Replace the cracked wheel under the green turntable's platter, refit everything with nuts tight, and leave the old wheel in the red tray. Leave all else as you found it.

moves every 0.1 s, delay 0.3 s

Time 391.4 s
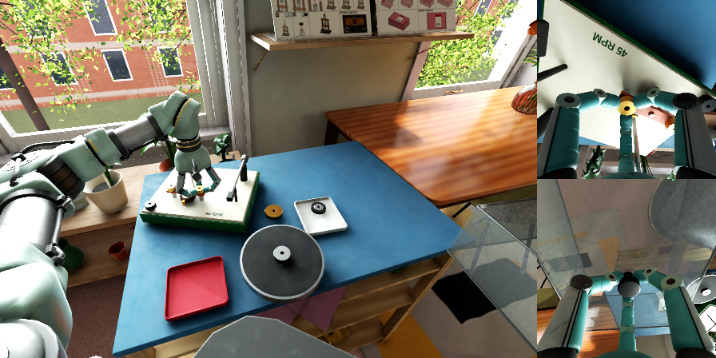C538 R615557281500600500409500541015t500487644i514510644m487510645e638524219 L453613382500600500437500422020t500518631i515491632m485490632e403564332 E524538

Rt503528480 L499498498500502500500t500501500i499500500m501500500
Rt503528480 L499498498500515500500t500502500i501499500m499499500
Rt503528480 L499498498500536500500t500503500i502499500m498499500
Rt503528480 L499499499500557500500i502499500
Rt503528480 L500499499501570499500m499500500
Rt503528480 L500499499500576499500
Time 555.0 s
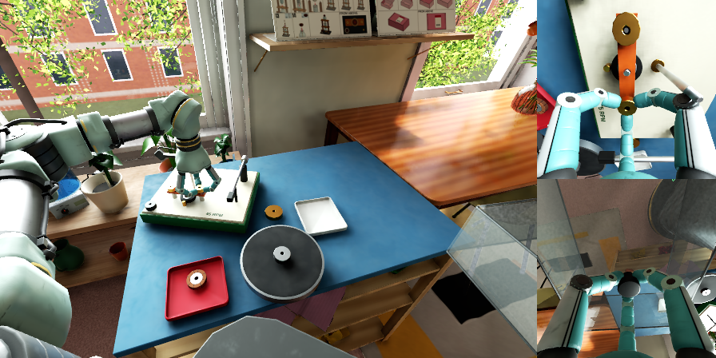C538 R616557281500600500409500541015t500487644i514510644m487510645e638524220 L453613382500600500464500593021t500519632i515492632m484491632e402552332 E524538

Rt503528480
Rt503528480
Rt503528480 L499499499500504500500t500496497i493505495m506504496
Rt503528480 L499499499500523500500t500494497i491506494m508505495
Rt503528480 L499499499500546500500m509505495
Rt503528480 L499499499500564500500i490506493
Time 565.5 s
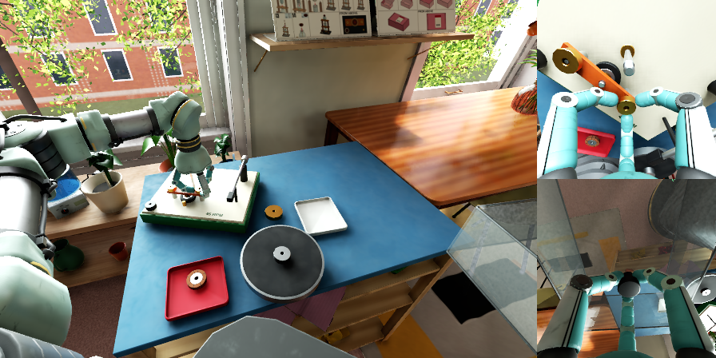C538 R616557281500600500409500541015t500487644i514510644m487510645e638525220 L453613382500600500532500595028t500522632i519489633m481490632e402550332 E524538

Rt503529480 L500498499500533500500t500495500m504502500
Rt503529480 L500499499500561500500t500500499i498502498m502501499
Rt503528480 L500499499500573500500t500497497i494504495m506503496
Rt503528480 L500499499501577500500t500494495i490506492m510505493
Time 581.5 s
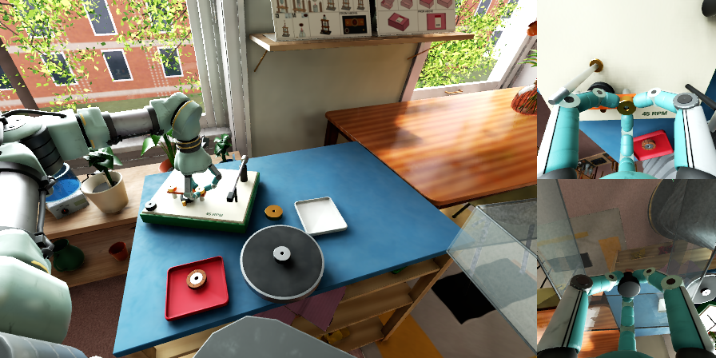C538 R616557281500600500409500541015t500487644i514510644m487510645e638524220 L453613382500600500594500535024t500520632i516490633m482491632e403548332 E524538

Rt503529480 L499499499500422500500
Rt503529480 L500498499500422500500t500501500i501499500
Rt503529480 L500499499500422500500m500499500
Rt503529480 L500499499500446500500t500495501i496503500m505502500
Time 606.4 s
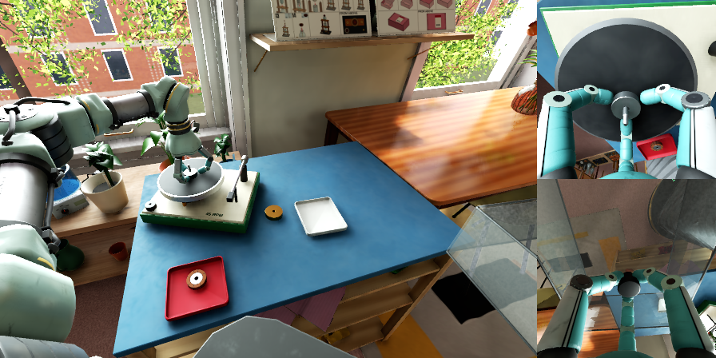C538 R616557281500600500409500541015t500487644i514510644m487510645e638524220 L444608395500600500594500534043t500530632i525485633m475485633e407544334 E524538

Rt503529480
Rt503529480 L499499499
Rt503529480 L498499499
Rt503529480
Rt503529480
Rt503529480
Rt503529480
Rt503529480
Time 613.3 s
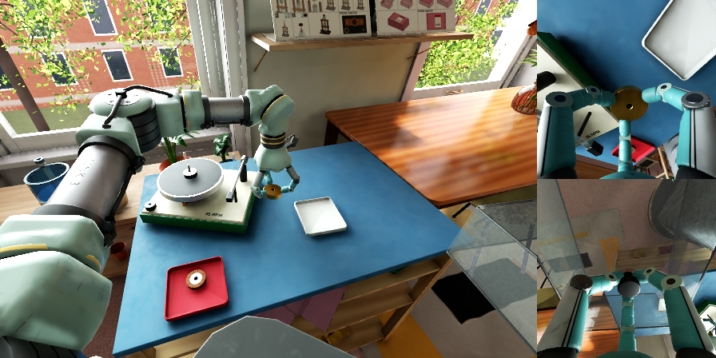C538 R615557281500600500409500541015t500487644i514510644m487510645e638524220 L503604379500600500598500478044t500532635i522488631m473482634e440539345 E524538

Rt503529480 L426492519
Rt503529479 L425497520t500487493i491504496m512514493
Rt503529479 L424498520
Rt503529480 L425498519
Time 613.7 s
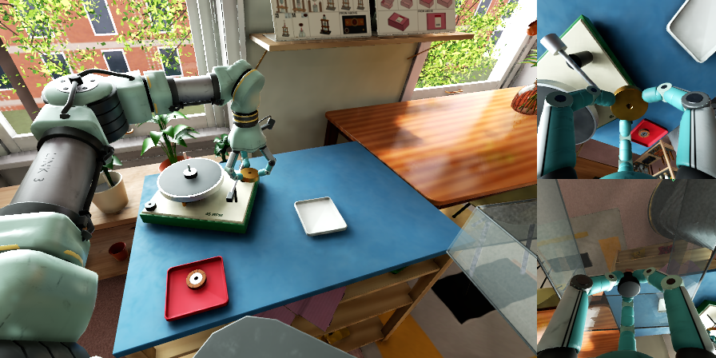C538 R615557281500600500409500541015t500487644i514510644m487510645e638524219 L486597383500600500598500478044t500532635i522488631m473482634e430536342 E524538

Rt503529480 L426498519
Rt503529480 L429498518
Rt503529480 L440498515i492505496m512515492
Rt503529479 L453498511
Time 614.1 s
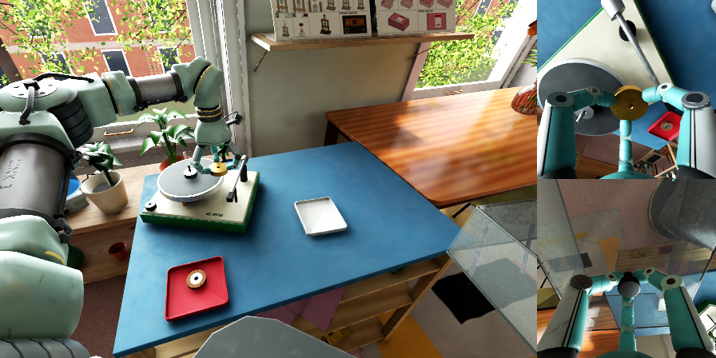C538 R615557281500600500409500541015t500487644i514510644m487510645e638524219 L461597391500600500598500478044t500532635i521487632m472483634e414537337 E524538

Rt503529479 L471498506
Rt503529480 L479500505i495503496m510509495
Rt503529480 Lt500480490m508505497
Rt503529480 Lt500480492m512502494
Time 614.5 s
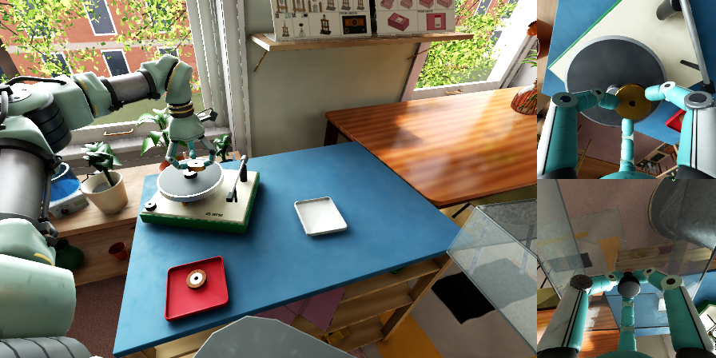C538 R615557281500600500409500541015t500487644i514510644m487510645e638524220 L448596394501600499598499478041t500538637i515491629m473489633e409537335 E524538

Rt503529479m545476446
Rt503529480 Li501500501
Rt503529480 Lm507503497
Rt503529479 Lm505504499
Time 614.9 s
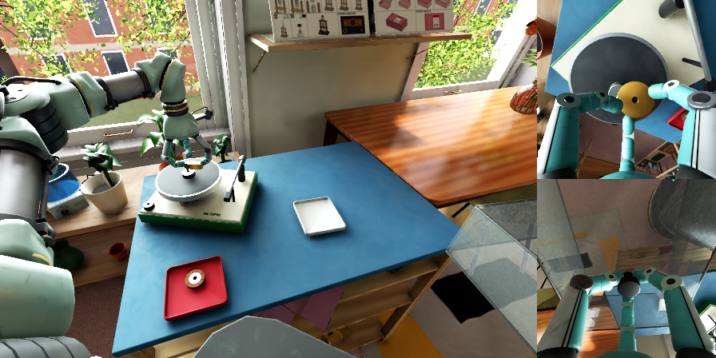C537 R615557282500600500409500541015t500487644i514510644m487510645e637524221 L445595395501600499598499478038t500542637i512493626m478489631e408537335 E524538

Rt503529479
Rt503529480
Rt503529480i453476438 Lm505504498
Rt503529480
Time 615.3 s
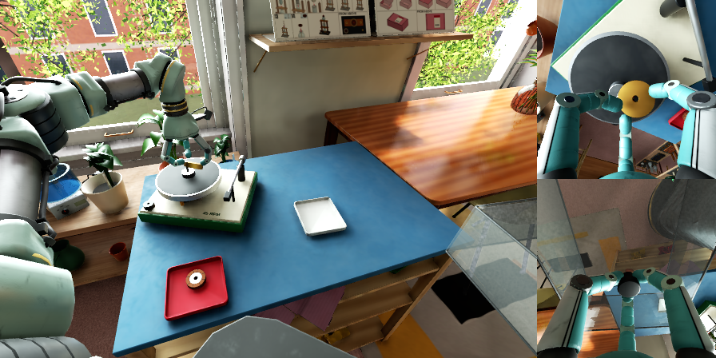C537 R615557281500600500409500541015t500487644i514510644m487510644e637524221 L445596395501600500598499478037t500542638i513493627m481488630e408537334 E524538

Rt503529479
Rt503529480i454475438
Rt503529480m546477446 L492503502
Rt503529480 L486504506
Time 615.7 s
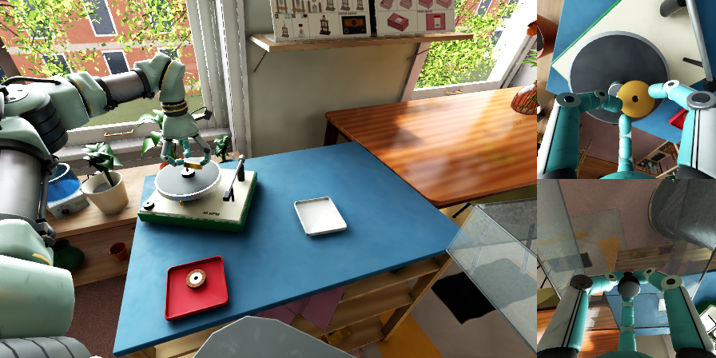C537 R615557281500600500409500541015t500487644i514510644m487510645e637524220 L444596395501600500598499478037t500542638i513493627m482487630e408537334 E524538

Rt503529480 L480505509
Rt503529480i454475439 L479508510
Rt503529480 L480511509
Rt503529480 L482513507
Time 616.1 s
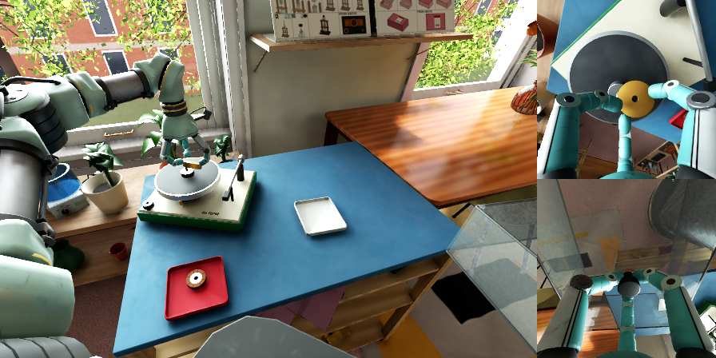C537 R615557281500600500409500541015t500487644i514510644m487510645e637524220 L444596396501600500598499478037t500542638i513493627m482487630e408537334 E524538

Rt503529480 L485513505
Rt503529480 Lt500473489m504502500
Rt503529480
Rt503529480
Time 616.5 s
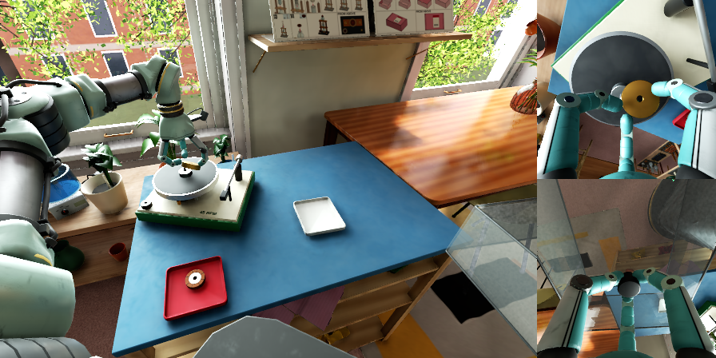C537 R615557282500600500409500541015t500487644i514510644m487510645e637524221 L441597398501600499598499478038t500547639i513493627m483490628e408538335 E524538

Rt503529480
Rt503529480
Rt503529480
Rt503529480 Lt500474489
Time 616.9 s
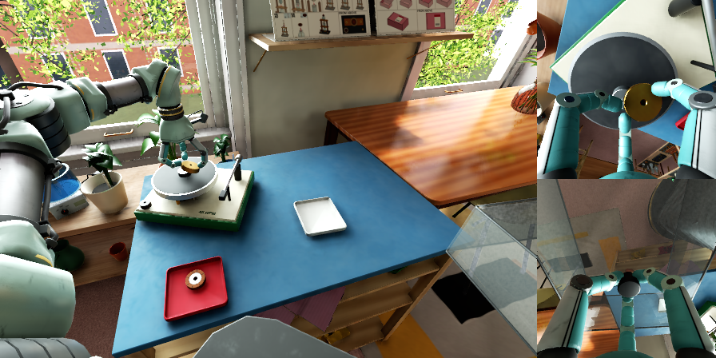C538 R615557281500600500409500541015t500487644i514510644m487510645e637524220 L440599398501600500598499478038t500546639i513493627m485489629e408539334 E524538

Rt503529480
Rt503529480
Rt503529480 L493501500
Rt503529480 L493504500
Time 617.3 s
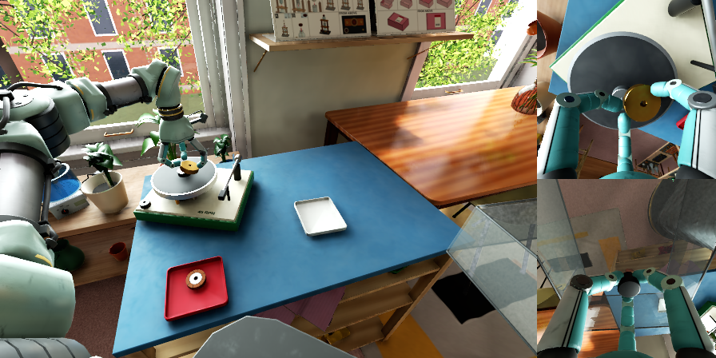C538 R615557281500600500409500541015t500487644i514510644m487510645e637524220 L440599398500600500598499478037t500545639i513493627m485488629e408539334 E524538

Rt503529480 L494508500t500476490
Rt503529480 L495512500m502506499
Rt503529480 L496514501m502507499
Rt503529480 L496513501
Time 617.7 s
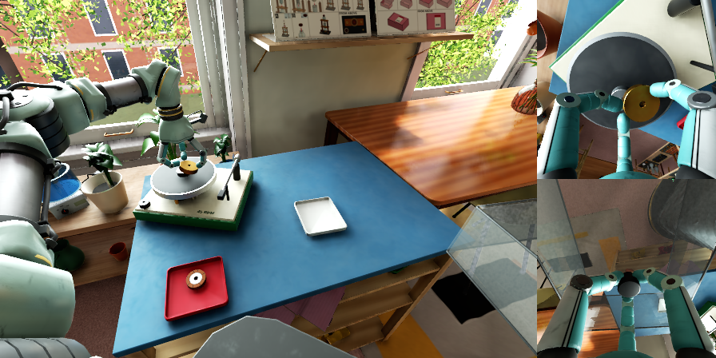C538 R615557281500600500409500541015t500487644i514510644m487510645e637524220 L440600398500600500598500478037t500544639i513493627m485486629e408539334 E524538

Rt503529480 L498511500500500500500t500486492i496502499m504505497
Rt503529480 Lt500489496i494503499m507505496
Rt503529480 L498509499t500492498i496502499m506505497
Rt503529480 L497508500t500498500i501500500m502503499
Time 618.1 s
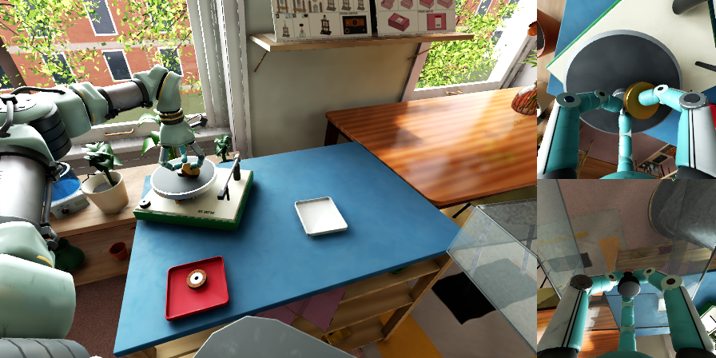C537 R616557281500600500409500541015t500487644i514510644m487510645e638524220 L440603398501600500598499478024t500527631i512493626m485489629e408541335 E524538

Rt503529480 Lt500505502i503498500m498501500
Rt503529480 Lt500507503i505497501m497500501
Rt503529480 Lt500508504i505497501m496499501
Rt503529480 Lt500508505i505497500m495498500
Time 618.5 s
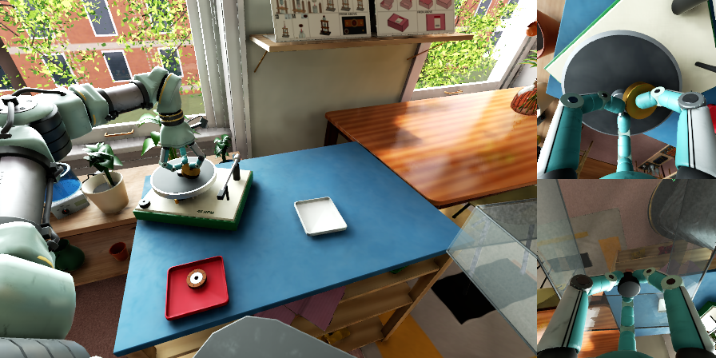C537 R616557281500600500409500541015t500487644i514510644m487510645e638525221 L440603399501600501598500478019t500523628i510495626m486488628e408541335 E524538

Rt503529480 Lt500512511i514492509m487494508
Rt503529480 Lt500518515i515491511m487494509
Rt503529480 Lt500516513i512493509m489495507
Rt503529480 Lt500513509i507496504m494498503
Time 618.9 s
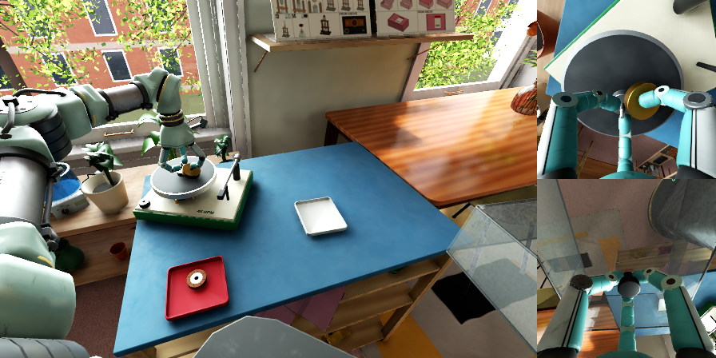C537 R616557281500600500409500541015t500487644i514510644m487510645e638525220 L439604399501600500598499478030t500528628i516491627m482487629e408541335 E524538

Rt503529480 Lt500509505
Rt503529480 Lt500506502
Rt503529480 Lt500504501i501499501
Rt503529480 Lt500505502
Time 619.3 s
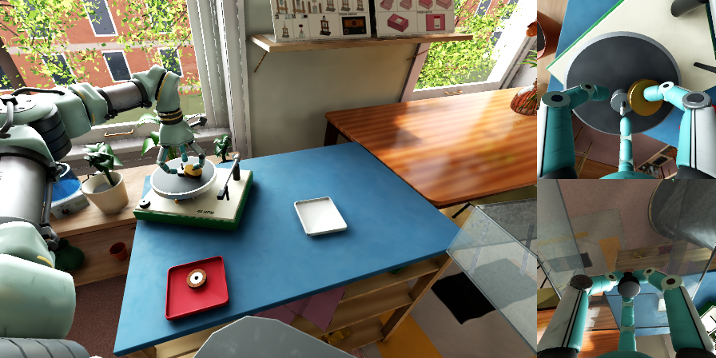C537 R616557282500600500409500541015t500487644i514510644m487510645e638525221 L439602399502600501598498479055t500535636i531483638m469482638e408541335 E524538

Rt503529480 Lt500505503
Rt503529480 Lt500505504
Rt503529480 Lt500504504
Rt503529480 Lt500503504
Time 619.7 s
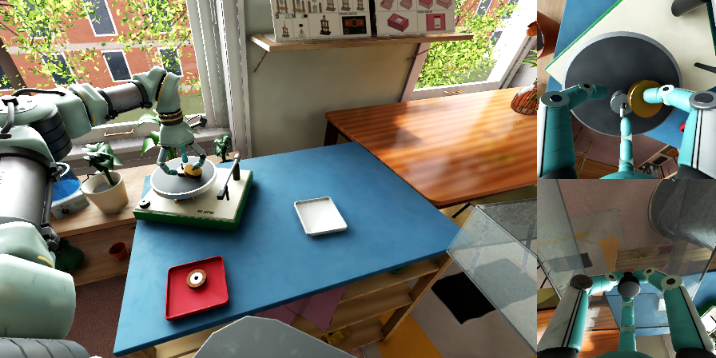C537 R616557282500600500409500541015t500487644i514510644m487510645e638525220 L440603399502600500598498479056t500534633i532481639m468482638e408541335 E524538

Rt503529480
Rt503529480 Lt500502504
Rt503529480 Lt500502504
Rt503529480 Lt500501504
Rt503529480
Rt503529480 Lt500502506i501499502m498499503
Rt503529480 L496505500t500502506
Rt503529480 L494502501m499499502
Rt503529480 L494500501
Rt503529480 L495498500
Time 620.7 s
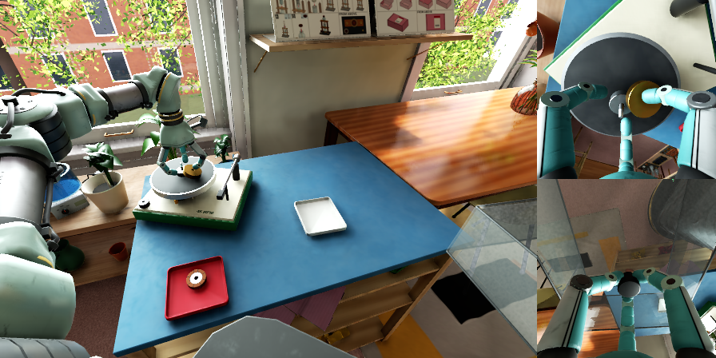C537 R616557281500600500409500541015t500487644i514510644m487510645e638525221 L440603399502600500598498478056t500531634i533481640m467481640e408541335 E524538

Rt503529480 L496492500
Rt503529480 L498484499t500499502
Rt503529480 L505480496t500498501
Rt503529480 L513479491t500501501
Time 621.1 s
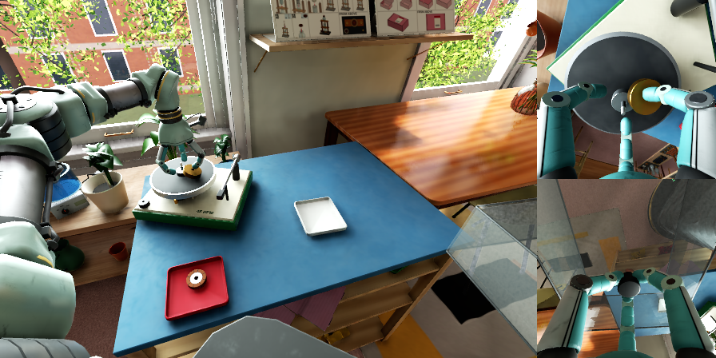C537 R616557281500600500409500541015t500487644i514510644m487510645e638524220 L439602399501600500598499478059t500534638i534480641m466480641e408540335 E524538

Rt503529480 L518485489t500504501
Rt503529480 L518490489t500505501
Rt503529480 L513495492t500504501
Rt503529480
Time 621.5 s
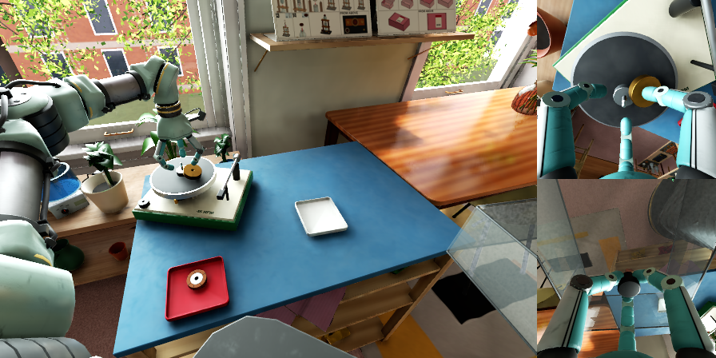C538 R616557281500600500409500541015t500487644i514510644m487510645e638524220 L440597398500600500598500478059t500534640i533480641m466480641e409537334 E524538

Rt503529480
Rt503529480
Rt503529480
Rt503529480
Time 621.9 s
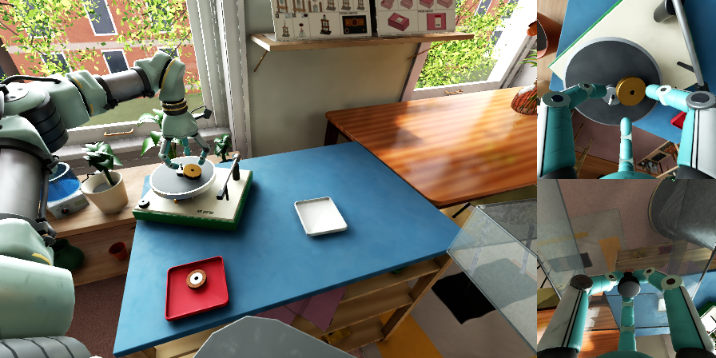C538 R616557281500600500409500541015t500487644i514510644m487510645e638524220 L444595396500600500598500478062t500539641i533480641m466480641e409537334 E524538

Rt503529480 L500499498500501500500i501500500m499500500
Rt503529480 L501501497500506500500
Rt503529480 L502503496500513500500t500501500
Rt503529480 L503507495500517500500
Rt503529480 L503511495500518500500
Rt503529480 L503515495500514500500
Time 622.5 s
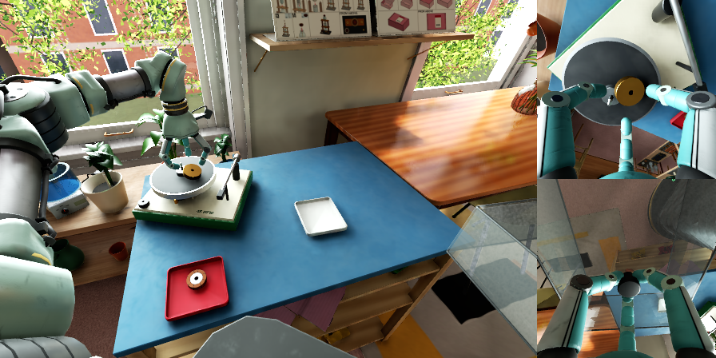C538 R616557281500600500409500541015t500487644i514510644m487510645e638524220 L445595395500600500597500477062t500539641i534481641m466480641e409537334 E524538

Rt503529480 L502518497
Rt503529480 L501518498
Rt503529480 L500516499t500498499i497502496m503502496
Rt503529480 L499513499t500496498i498501500m502501500
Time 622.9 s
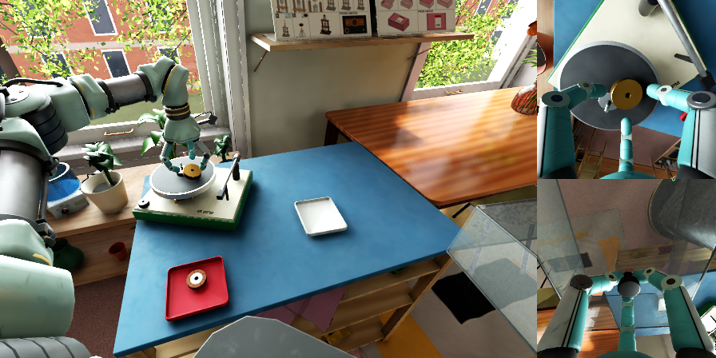C538 R616557281500600500409500541015t500487644i514510644m487510645e638524220 L446598394499600500592500461063t500540641i534481641m466480641e408538334 E524538

Rt503529480 L499509498t500495499i495503499m505503499
Rt503529480 L501506497t500498497i499500498m501501498
Rt503529480 L503503496t500500501i497501498m503502498
Rt503529480 L505501495t500498500i495503498m505503498
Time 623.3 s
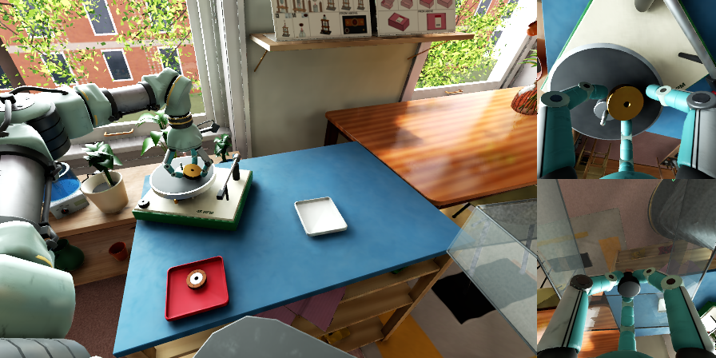C538 R616557281500600500409500541015t500487644i514510644m487510645e638524220 L446604394500600500591500458059t500538640i532482639m468481639e408540334 E524538

Rt503529480 L506499495t500494499i492505497m508504497
Rt503529480 L506499495
Rt503529480 L506498495t500503498i503497499m497497499
Rt503529480 L506498495t500505498
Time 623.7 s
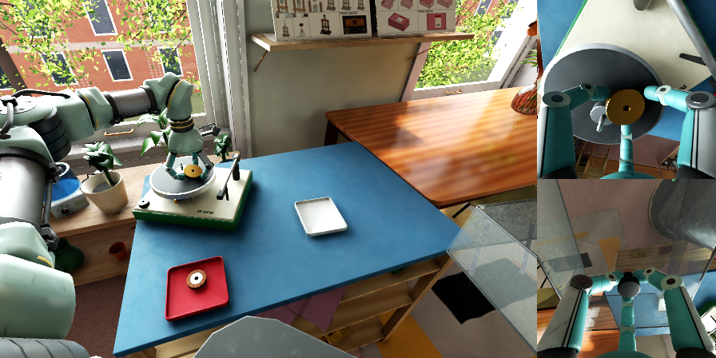C538 R616557281500600500409500541015t500487644i514510644m487510645e638524220 L447606393500600500591500458051t500534639i529484638m471484638e408541334 E524538

Rt503529480 L505498495t500506500i506495502m494495502
Rt503529480 L504498495t500504503i504498503m496498503
Rt503529480 L502498497t500501502i501499502m498499502
Rt503529480
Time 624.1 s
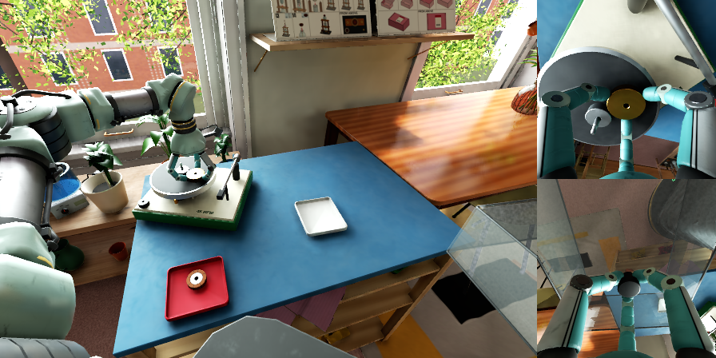C538 R616557281500600500409500541015t500487644i514510644m487510645e638524220 L449606392500600500591500458056t500536637i531482637m469482637e408541334 E524538

Rt503529480 Lm501501500
Rt503529480
Rt503529480
Rt503529480
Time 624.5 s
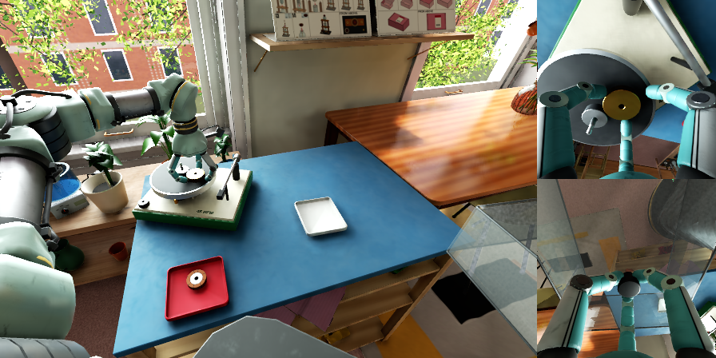C538 R616557281500600500409500541015t500487644i514510644m487510645e638524220 L450606392500600500591500458061t500538639i533480639m466480639e408541334 E524538

Rt503529480
Rt503529480
Rt503529480 L497499500
Rt503529480 L495501502t500499499i497502496m503502496
Rt503529480 L495502502t500495495i495503494m505503494
Rt503529480 L496504501i496503494m504502494
Rt503529480 L498505500i496503497m504502497
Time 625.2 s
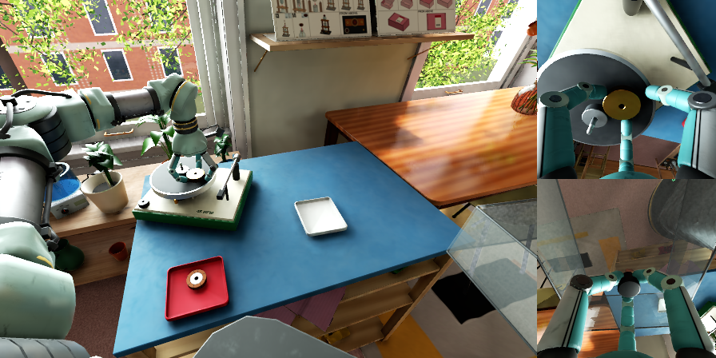C538 R616557281500600500409500541015t500487644i514510644m487510645e638524220 L449606392500600500591500458060t500538639i533480639m467481639e408541334 E524538

Rt503529480 L499505499t500499498i501500501m500499501
Rt503529480 Lt500499498i501499502
Rt503529480 Lt500498499
Rt503529480 Lt500497500
